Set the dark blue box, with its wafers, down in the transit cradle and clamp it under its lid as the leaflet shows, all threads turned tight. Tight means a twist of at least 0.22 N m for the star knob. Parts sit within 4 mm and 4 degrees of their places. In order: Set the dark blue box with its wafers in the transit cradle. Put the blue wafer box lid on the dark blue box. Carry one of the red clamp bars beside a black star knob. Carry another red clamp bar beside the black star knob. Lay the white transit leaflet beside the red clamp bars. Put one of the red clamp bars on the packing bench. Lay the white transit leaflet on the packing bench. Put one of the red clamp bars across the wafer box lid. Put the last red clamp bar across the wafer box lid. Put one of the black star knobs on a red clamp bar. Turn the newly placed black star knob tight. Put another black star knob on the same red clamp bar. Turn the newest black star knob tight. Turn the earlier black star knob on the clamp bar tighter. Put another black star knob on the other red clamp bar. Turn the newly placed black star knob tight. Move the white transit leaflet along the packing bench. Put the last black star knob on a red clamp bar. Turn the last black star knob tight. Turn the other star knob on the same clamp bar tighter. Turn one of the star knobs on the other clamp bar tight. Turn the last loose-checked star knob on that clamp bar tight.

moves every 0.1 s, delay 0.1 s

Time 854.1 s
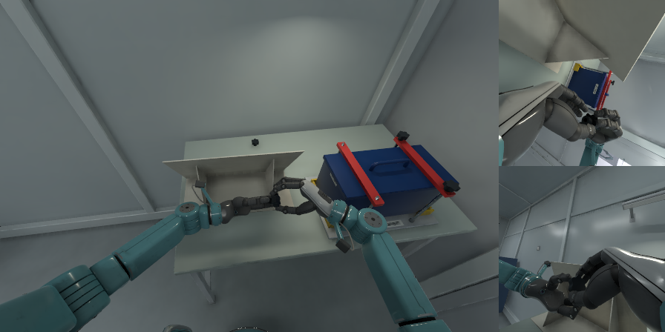C548 R518622329413548512471431566028t515524624i522568625m504567626e576610240 L511625331587452489454427450028t515475625i521432626m504431626e425604265 E503548

L488506503t500506499i500494499m500494499
L484506503
L480505504m500497500
L478503504
L479499505
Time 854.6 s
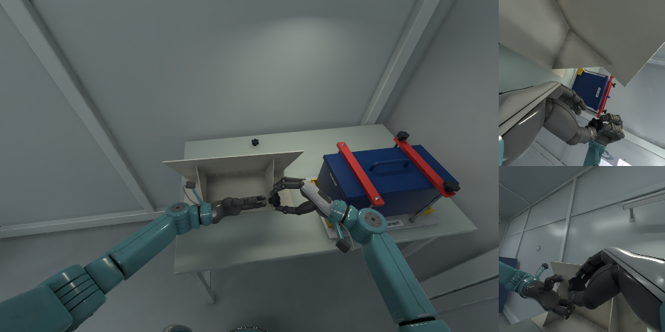C548 R518622329413548512471431566028t515524624i522568625m504567626e576610240 L502628333587452490454427450040t515480624i522426625m504425625e422603265 E503548

L482498504
L485498503
L490499502
hold
hold
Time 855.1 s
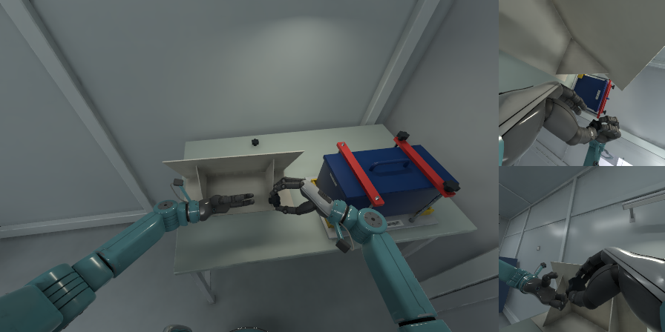C548 R518622329413548512471431566028t515524624i522568625m504567626e576610240 L495628334587452489454427450040t515480624i522426625m504426625e419602265 E503548

hold
R506492499
R511485498
R514482497
R515483497
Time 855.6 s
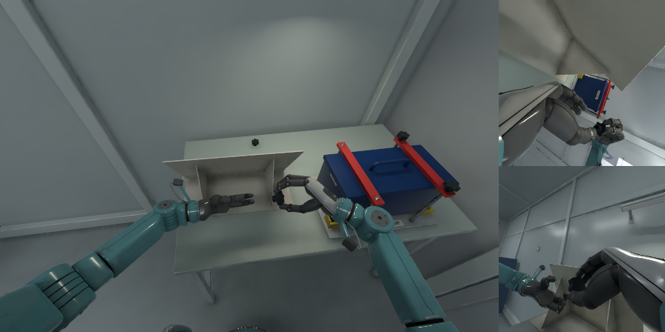C548 R522617329413548512471431566028t515524624i522568625m504567626e580610238 L496628334587452489454427450040t515480624i522426625m504426625e419602265 E503548

R520484498500499497500
R524486499501497493500
R525489500502494489500e531486509
R523492501502493487500
R525493501502492485500
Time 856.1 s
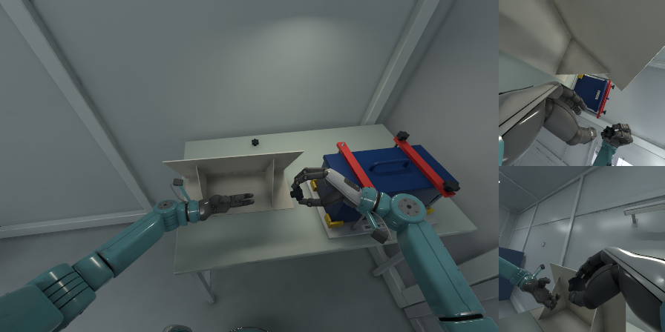C548 R534611328420560508457434562028t515524624i522568625m504567626e593604241 L496628334587452489454427450040t515480624i522426625m504426625e419602265 E503548

R527493502501492484500
R530493503502492484500
R530493503502493486500
R528494502501493487500
R525496502501494488500
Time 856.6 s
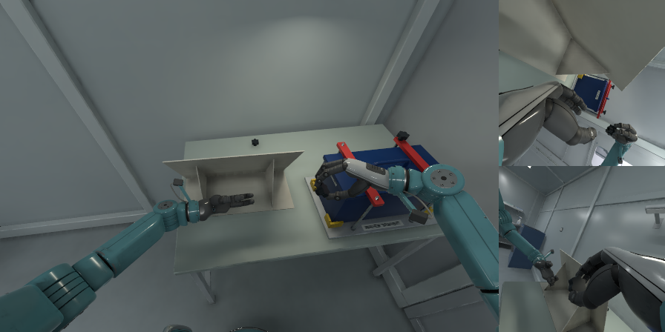C548 R548608329437577501435446554028t515524624i522568625m504567626e603596248 L496628334587452489454427450040t515480624i522426625m504426625e419602265 E503548

R522497502501495489500
R519498502501495491500
R517497502501496492500
R516498502501496492500
R511499501
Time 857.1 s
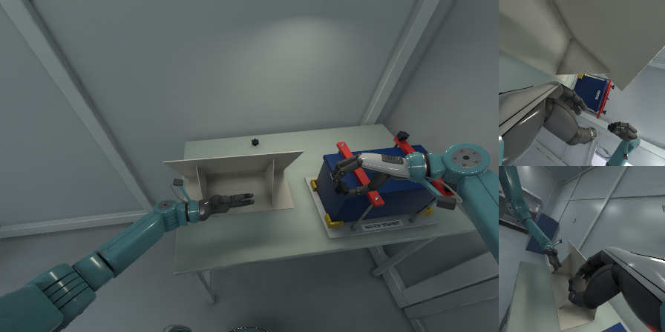C548 R560607330453588498421459545028t515525624i522568625m504567626e610588254 L496628334587452489454427450040t515480624i522426625m504426625e419602265 E503548

hold
hold
hold
Re495504501
R499500501e485513502
R499500500e477519504
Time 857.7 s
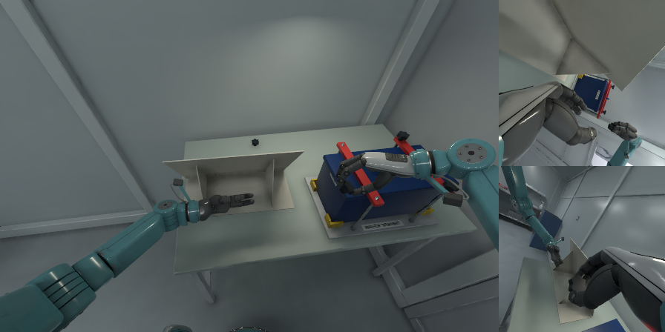C548 R561607330454589498420460545028t515525624i522568625m504567626e610588254 L496628334587452489454427450040t515480624i522426625m504426625e419602265 E503548

Rt503519495i499488497m501492497e473520506
R500500500500500499500e471517507
Re469515509
Re472512509
hold
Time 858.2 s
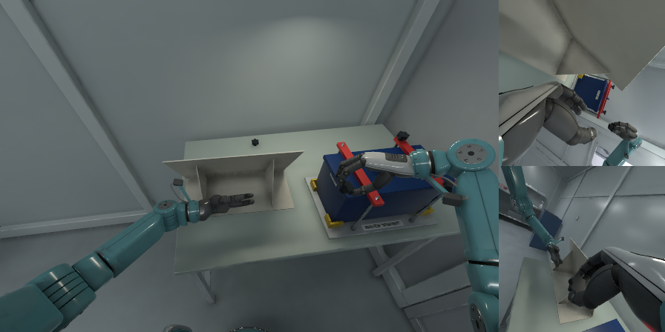C548 R561607330454589498420460545028t516524624i521568625m504567625e593598258 L496628334587452489454427450040t515480624i522426625m504426625e419602265 E503548

hold
hold
hold
hold
R507499501501498497500
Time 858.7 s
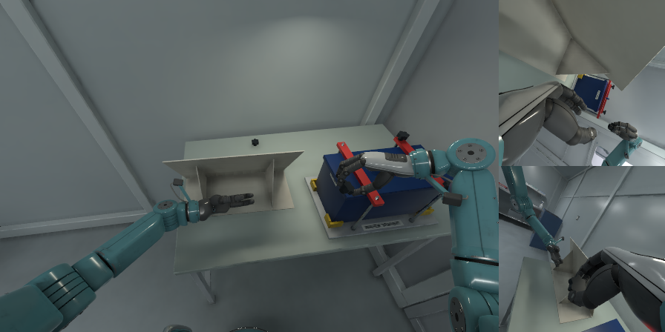C548 R561607330454589498420460545028t516524624i521568625m504567625e592599259 L496627334587452489454427450040t515480624i522426625m504426625e419602265 E503548

R514499502501497493500
R518499502501496492500
R518499502501496491500
R520499502501495490500
R522500503501494488500e520481507
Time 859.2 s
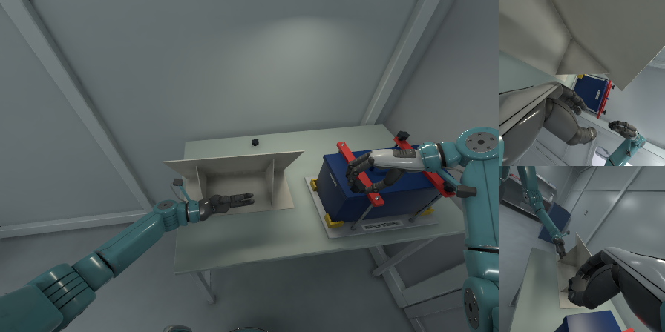C548 R571607331468595497412472538028t516524624i521568625m504567625e598593262 L496627334587452489454427450040t515480624i522426625m504426625e419602265 E503548

R524502503501493486500e521480506
R525503503502492485500t501519495e519480506
R523504504502492485500e517481505
R521505504502493485500e513483505
R518508503502494487500
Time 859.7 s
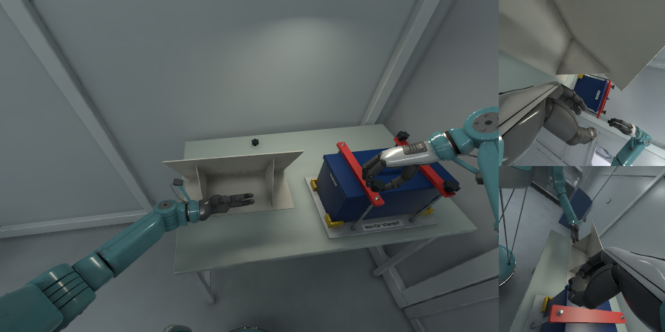C548 R583609333492600497404493526028t516524624i521568625m504567625e606585265 L496627334587452489454427450040t515480624i522426625m504426625e419602265 E503548

R514511503501496491500
R509514503501498495500
R504514503
R501509501
hold
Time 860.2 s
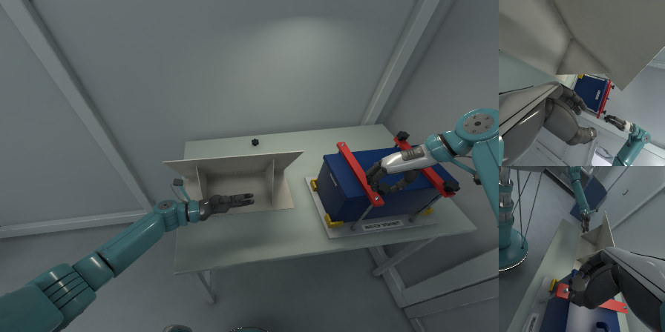C548 R588615335503600499402504521028t516524624i521568625m504567625e607582266 L496628334587452489454427450040t515480624i522426625m504426625e419602265 E503548

hold
R500500500
R500501500
R500504500
R501506499
R501507499
R501507499
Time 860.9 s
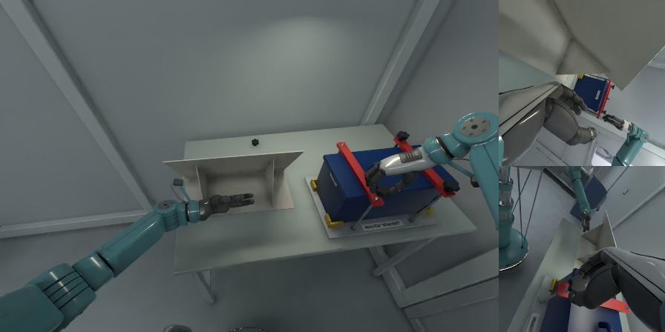C548 R589617335503600499402504521028t516524624i521568625m504567625e607583265 L496628334587452489454427450040t515480624i522426625m504426625e419602265 E503548

R500506500
R500506500
R500505500
R499505500500503500500
R500503500500519500500t500519495
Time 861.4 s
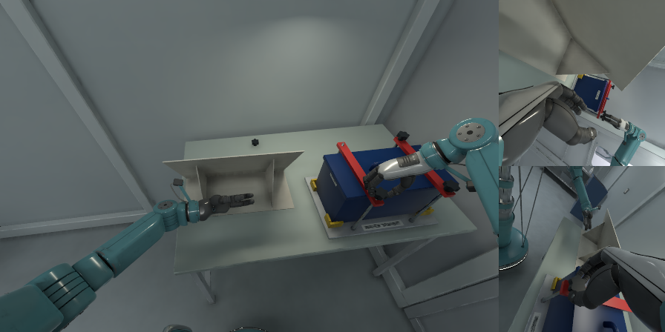C548 R589620335503600499402503521028t516524624i521568625m504567625e607584264 L496628334587452489454427450040t515480624i522426625m504426625e419602265 E503548

R500503500499537500500
R500503499499546500500
R501502499500548500500
R501502499500548500500e491521472
R500503499500549500500
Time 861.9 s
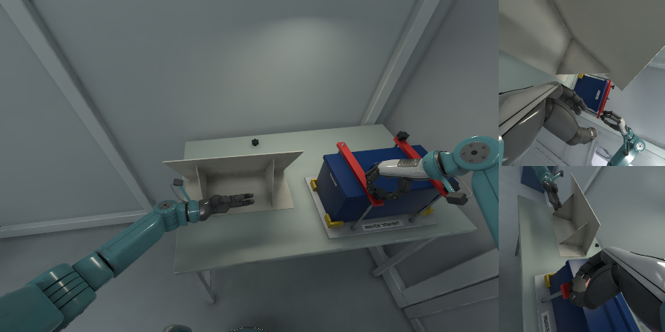C548 R589620335502600497432504573028t513524624i522567625m504568625e608591253 L496628334587452489454427450040t515480624i522426625m504426625e419602265 E503548

R500503499500549500500t504519495
R500502498500548500500
R500502498500548500500
R499502498500546500500
R499502498500530500500
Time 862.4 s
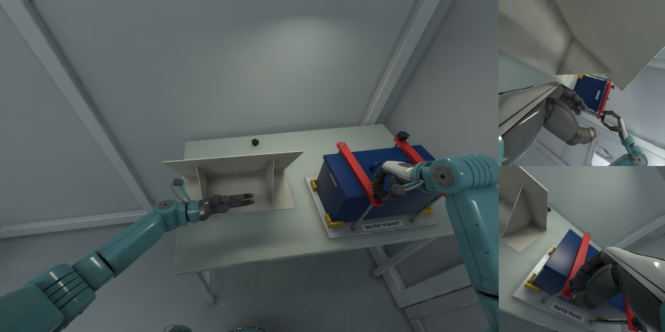C548 R589620334499600497520503598028t513525624i522567625m504568625e595602247 L496628334587452489454427450040t515480624i522426625m504426625e419602265 E503548

Rt505518495
R499502498499502500500
hold
Rt503514497i499490497m500493498
Rt501505499i500497499m500498499
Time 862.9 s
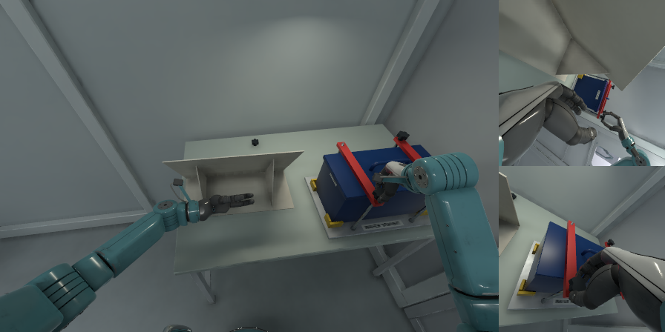C548 R589620334498600498537503593028t514525624i522568625m504568626e593603248 L496628334587452489454427450040t515480624i522426625m504426625e419602265 E503548

Rt499499500i500501500m500501500
Rt499498500i500501500m500501500
Rt500498500i500501500m500501500
Rt500497500i500501500m500502500
Rt500494500i500505500m500506500
Rt501495500i500507499m500507499
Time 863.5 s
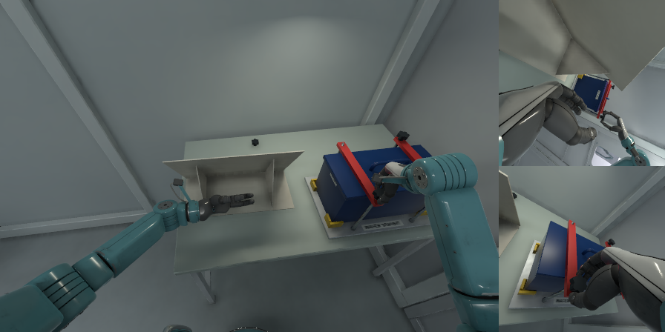C548 R589621334498600497537503593035t514522624i522572626m504572626e593603248 L496628334587452489454427450040t515480624i522426625m504426625e419602265 E503548

Rm500505499
Ri499502500m500501500
R500498501t501497500i499501500m500501500
R500492502
R501486503501500500500i500501500
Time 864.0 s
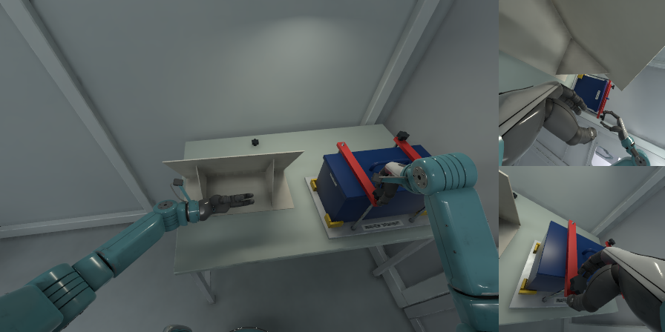C548 R589620334498600497537504593046t515517624i521578625m504578625e593603248 L496628334587452489454427450040t515480624i522426625m504426625e419602265 E503548

R502484504505500499500
R503485505510500498500
R503488506514500498500
R503491507516500498500
R502493506516500497500
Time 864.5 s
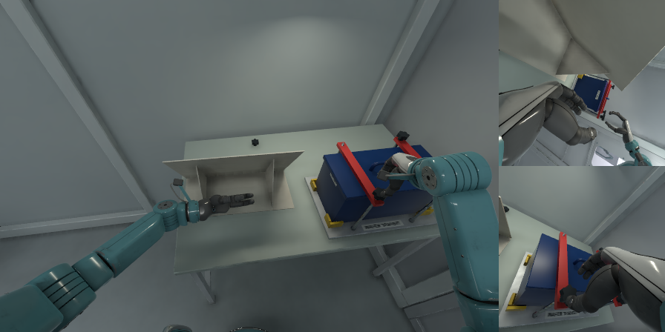C548 R590612338501599516537485592048t515516624i521578625m504578625e593603245 L496628334587452489454427450040t515480624i522426625m504426625e419602265 E503548

R501496504515500497500
R501499502512500498500
R501500501508500499500
R501500500505500499500
R500500500
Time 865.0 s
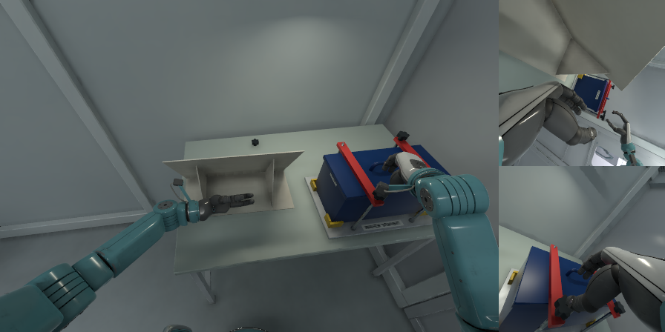C548 R591611340504594533536468587048t515516624i521578625m504578625e592606238 L496628334587452489454427450040t515480624i522426625m504426625e419602265 E503548

hold
hold
hold
Rt515507501i501511500m500505501
Rt540526494i502528497m500521502
Rt552549479i504550483m500544498
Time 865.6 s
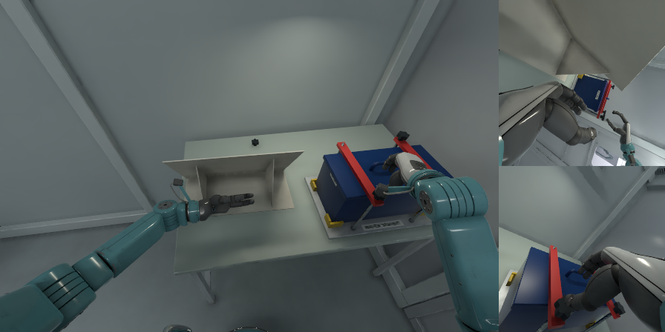C548 R591611340504594534536467587050t532522625i522590625m504585627e591606237 L496628334587452489454427450040t515480624i522426625m504426625e419602265 E503548

Rt538565462i504548477m500561482
Rt502567454m500547480
Rt488544468i502513491
Rt488520485i501507493m500510491
Rt494503499i497495505m500499501
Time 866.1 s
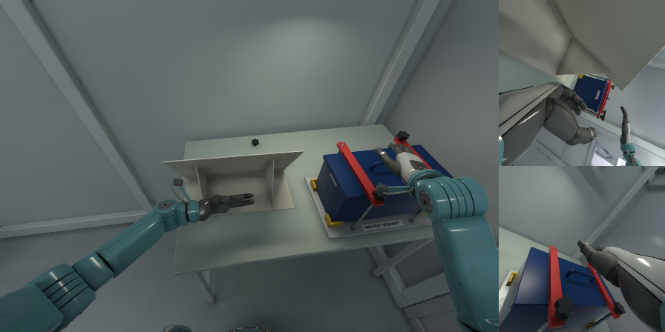C548 R591611340504594534536467587027t560601576i526639602m504647608e591606237 L496628334587452489454427450040t515480624i522426625m504426625e419602265 E503548

Rt496487509i491465522m499461518
Rt489472513i491431527m500413505
Rt478459508i495420516m502406469
Rt469456496i499444503m503438450
Rt475468495i500474497
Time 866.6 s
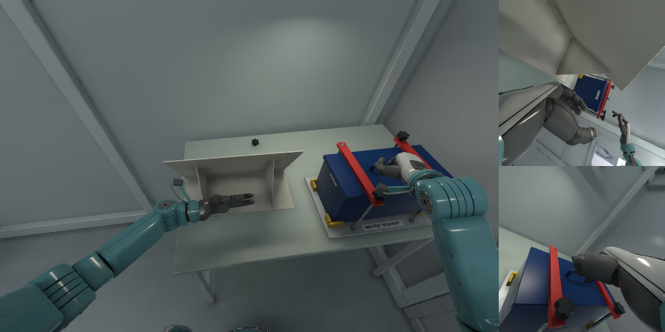C548 R591611340504594534536467587000t542570588i516567629m505553600e591606237 L496628334587452489454427450040t515480624i522426625m504426625e419602265 E503548

Rt486484496
Rt493496496i500496499m500499496
R500502500t498498498
R501509499t498498498i501497499
R502517499t499498499i501497499
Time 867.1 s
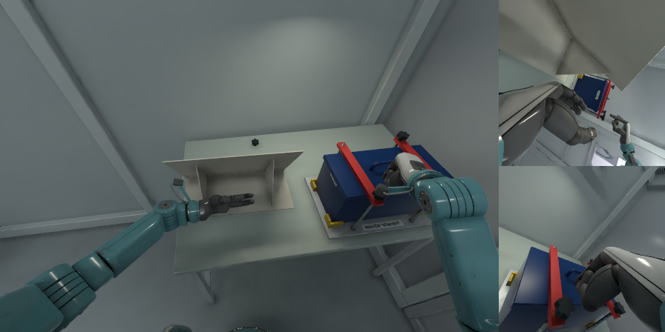C548 R591612340504594534536467587000t522546581i517550625m506544575e591606236 L496628334587452489454427450040t515480624i522426625m504426625e419602265 E503548

R502520499i500498499
R501518498
R499511496i500499500
R499504495i500498500
R501500495500499500500
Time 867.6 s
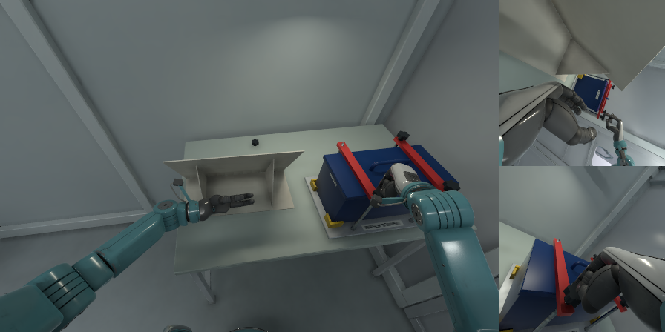C548 R591619339504594534536467587000t521545580i517549625m506544575e590607233 L496628334587452489454427450040t515480624i522426625m504426625e419602265 E503548

R504501495500498500500i500498499
R508501492499497500500
R509500488499496500500
R505500483500494500500i501495499
R499500481500493500500i501494498
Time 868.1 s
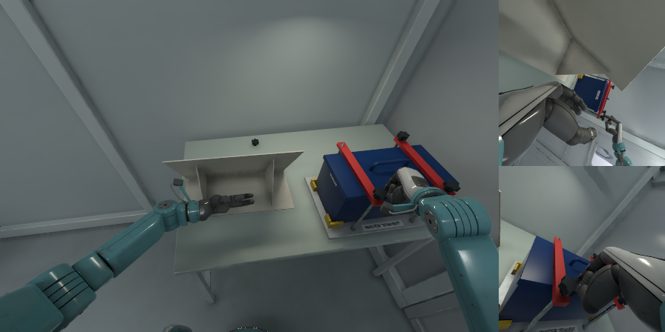C548 R594620334502594534531467589000t521545580i516553626m506544575e595605226 L496628334587452489454427450040t515480624i522426625m504426625e419602265 E503548

R492500482500493500500i501492498
R484500487500493501500i502490497
R479500495500492501500
R477500504500492501500
R483500512500493500500
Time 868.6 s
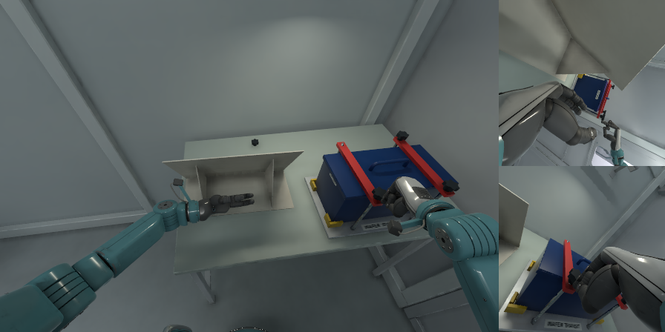C548 R587620329497594534519467592000t521544580i518544623m506544575e598603221 L496628334587452489454427450040t515480624i522426625m504426625e419602265 E503548

R490500517500493500500i499502501
R499500519500493500500
R506500519500493500500i499503501
R515500515500493500500i499503501
R521500509500493500500i499503501
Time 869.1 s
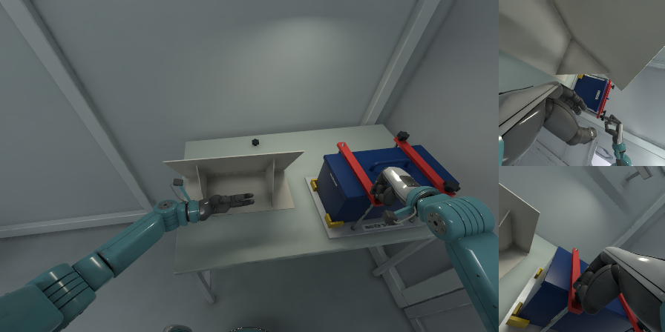C548 R586620337492594533507467594000t521544580i518545623m506544575e603600229 L496628334587452489454427450040t515480624i522426625m504426625e419602265 E503548

R525500500500494499500i499503501
R523500491500494500500i500502501
R515500483500493500500
R507500480500493500500i500497499
R498500480500493500500
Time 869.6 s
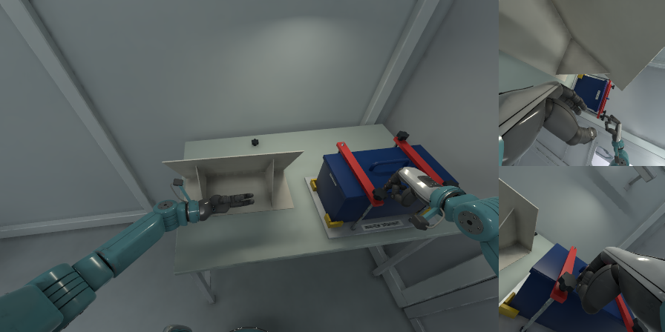C548 R594620335490594533497467594000t521544580i516555627m506544575e612593226 L496628334587452489454427450040t515480624i522426625m504426625e419602265 E503548

R490500482500493500500i501492498
R482500488500493501500i501492498
R474501495499492501500i501492498
R477500505500492500500
R484500513500493500500i500502501
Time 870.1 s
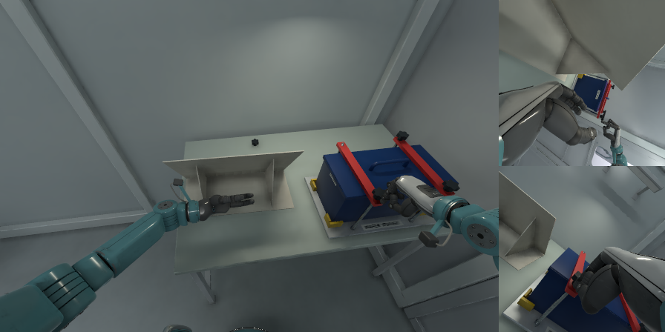C548 R588620329486594531486467593000t521544580i518544623m506544575e616589221 L496628334587452489454427450040t515480624i522426625m504426625e419602265 E503548

R493501518500493501500i500501500
R500500520500493500500i500501500
R509500518500493500500i499504501
R517500515500493500500i498508503
R524500508500494499500i498507503
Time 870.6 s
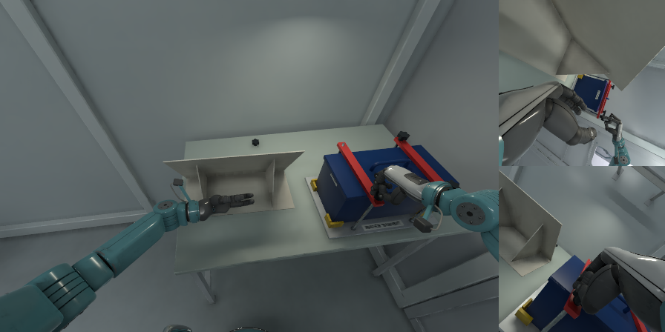C548 R586620337481594529474467591000t521544580i518545623m506544575e619586231 L496628334587452489453427450040t515480624i522426625m504426625e419602265 E503548

R525500499500494500500i499505502
R519500489500493500500
R513500484500493500500i500497499
R504501481500493500500
R495501480500493500500i501493498
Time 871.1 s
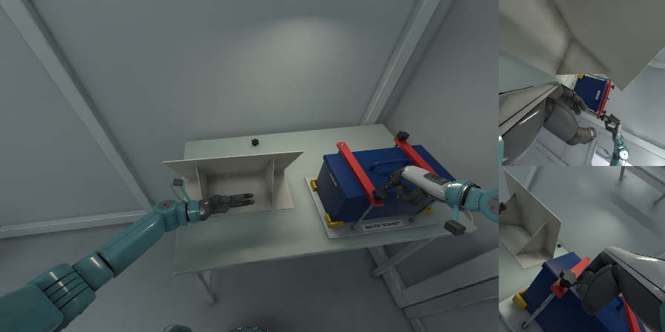C548 R595620334478594527462467586000t521544580i516554626m506544575e624578230 L495628334587452489454427450040t515480624i522426625m504426625e419602264 E503548

R486501482499493500500i501493498
R477501487499492501500i501494498
R477500499500493501500i500498499
R481501507500493501500
R487501514500493500500i500499500
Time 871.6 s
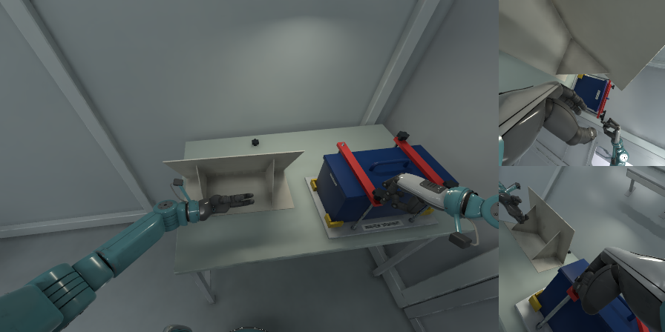C548 R588620329475594524453467582000t521543580i518542622m506544575e625577229 L496628334587452489454427450040t515480624i522426625m504426625e419602265 E503548

R493500517500494500500i500501500
R498500513i500501501
R502500507500499500500i499506503
Ri498508503
hold
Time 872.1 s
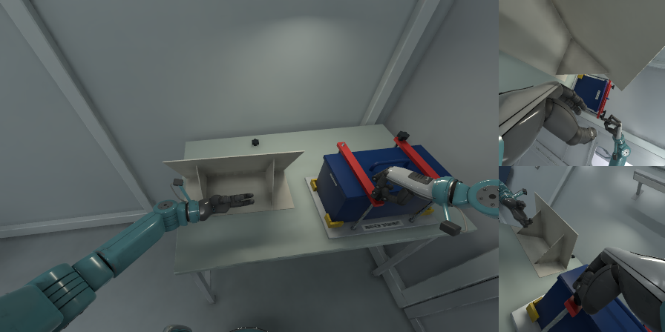C548 R584620334473594521447467578000t521544580i518544623m506544575e622581236 L496628334587452489454427450040t515480624i522426625m504426625e419602265 E503548

Ri499505502
Ri499503501
hold
Ri499502501
Ri499503501
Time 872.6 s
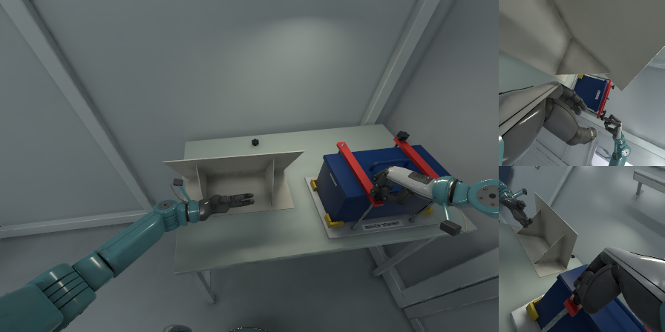C548 R584620334473594522447467578000t521544580i517548624m506544575e622581236 L496628334587452489454427450040t515480624i522426625m504426625e419602265 E503548

R502501502i499502501
R503500505500499500500
R505500508500497500500
R508501511500496499500
R513501511500495499500
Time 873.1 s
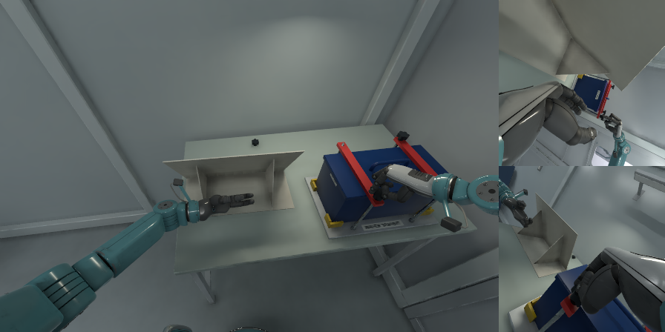C548 R586620337473594521444467576000t521544580i517551625m506544575e621582239 L496628334587452489454427450040t515480624i522426625m504426625e419602265 E503548

R518500508500494500500i500497499
R519500501500494500500
R518500494500494500500
R514501487500494500500i501494498
R509501482500493500500
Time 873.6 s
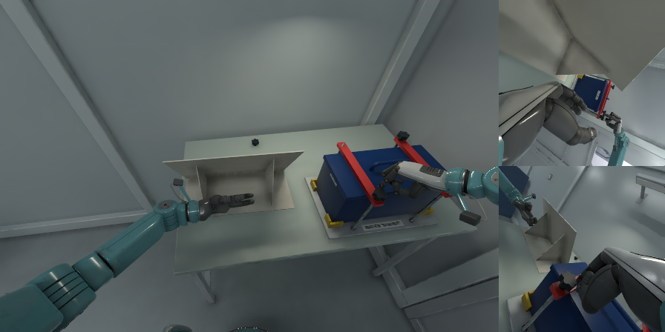C548 R594620337471594518437467571000t521544580i516554626m506544575e620581243 L496628334587452490454427450040t515480624i522426625m504426625e419602264 E503548

R500501480499493500500i501492497
R489501479499493500500i501491497
R482501485500493500500i500497499
R481500493500493500500i500499500
R482500502499493500500
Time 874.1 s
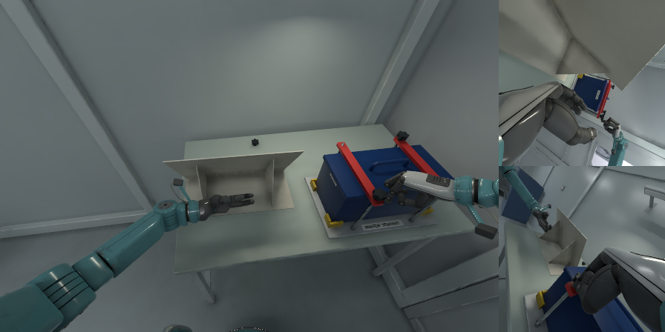C548 R590621329469594515429467562000t521544580i518544623m506544575e621581239 L496628334587452489454427450040t515480624i522426625m504426625e419602265 E503548

R483500508499493500500i500501500
R488500514500494501500i499504502
R494500519501494500500i499507503
R503500521501494500500i498508503
R512501521500494500500i499507502
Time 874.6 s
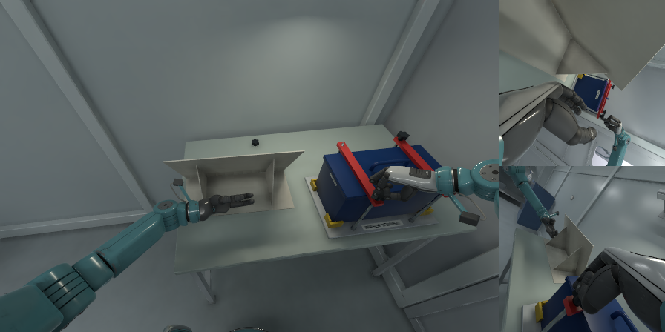C548 R584621335467594511422467553000t521544580i518545624m506544575e618583248 L496627334587452489454427450040t515480624i522426625m504426625e419602265 E503548

R517501514500494500500i499503501
R520500506500494499500i499506501
R519500497500494499500
R517500491500494500500i500499499
R511500485500493500500i500497499
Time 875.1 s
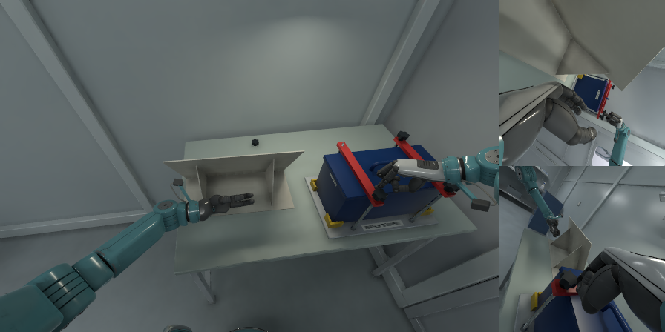C548 R593621338466594507417466544000t521544580i516557627m506544575e615579259 L496628334587452490454427450040t515480624i522426625m504426625e419602264 E503548

R505501480499493500500
R494501476498493500500i501495499
R484501473498494500500i501493498 L499498497500500499500
R479500484i500499499
R481501497
